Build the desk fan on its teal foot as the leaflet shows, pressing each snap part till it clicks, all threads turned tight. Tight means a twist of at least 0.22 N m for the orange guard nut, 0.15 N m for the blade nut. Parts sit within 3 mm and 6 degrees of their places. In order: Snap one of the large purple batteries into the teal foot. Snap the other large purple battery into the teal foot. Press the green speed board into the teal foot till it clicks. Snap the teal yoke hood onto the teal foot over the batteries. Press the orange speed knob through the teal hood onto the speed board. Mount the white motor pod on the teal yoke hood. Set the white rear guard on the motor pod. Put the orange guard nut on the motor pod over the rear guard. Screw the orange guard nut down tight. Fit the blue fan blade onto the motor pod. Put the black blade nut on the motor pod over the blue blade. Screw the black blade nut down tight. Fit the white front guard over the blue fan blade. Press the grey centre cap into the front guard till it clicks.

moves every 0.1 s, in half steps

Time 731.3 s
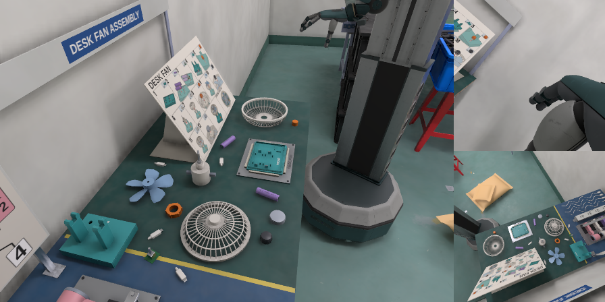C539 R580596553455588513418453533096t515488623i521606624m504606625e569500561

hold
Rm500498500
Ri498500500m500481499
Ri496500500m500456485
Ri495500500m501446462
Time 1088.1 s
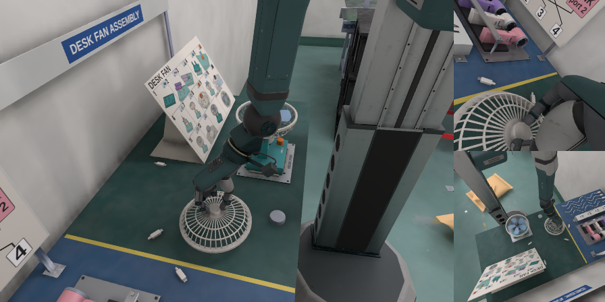C539 R484629362501600494402500480012t515527624i516565625m507544563e530491380

R528448521500504500500
R537428529500504500500
R543420534500506500500
R545414536500506500500
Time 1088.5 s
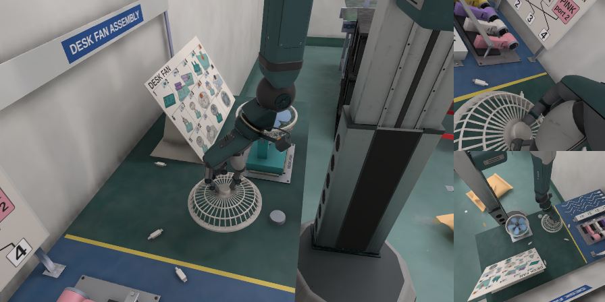C539 R492615368500600493401499483012t516527624i516565625m507544563e531476383

R547412536500506497500
R547412536500506497500
R547414539500508500500
R545420549500510500500
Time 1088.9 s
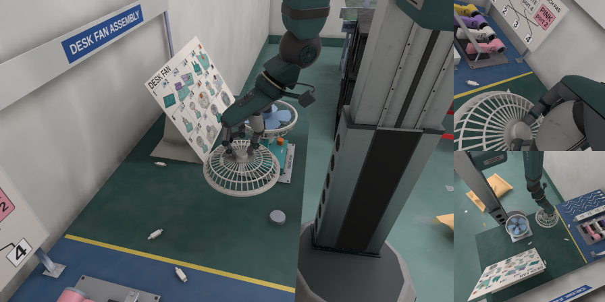C539 R502596376500600493401499488012t516527624i516565625m507544563e538456388

R545428559500514497500
R544440573500518497500
R540454584500522500500
R533470594500526500500
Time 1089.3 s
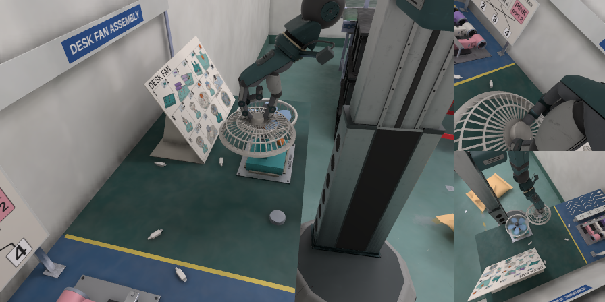C539 R511583391500600493400500501012t516527624i516565625m507544563e546443398

R529486603500530500500
R526496608499532498500
R524500609502532499500
R524502606502532499500
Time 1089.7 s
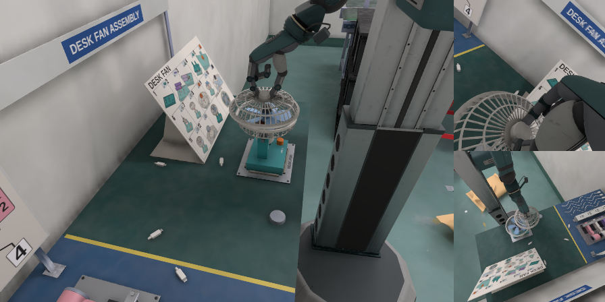C539 R516581412498600492403500524012t516527624i516565625m507544563e548440413

R524506599500530500500
R519514577500524500500
R512520552502514499500
R504514527502506499500
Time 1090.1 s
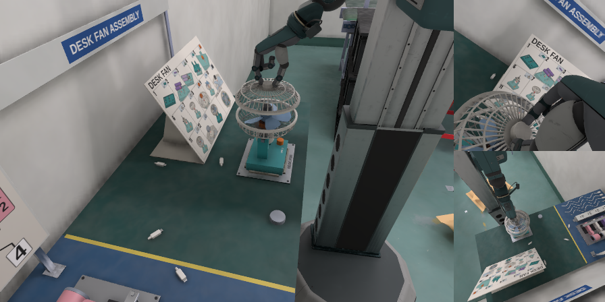C539 R520583428497600492408500540012t516527624i516565625m507544563e548443424

R502506512
hold
hold
R501502502
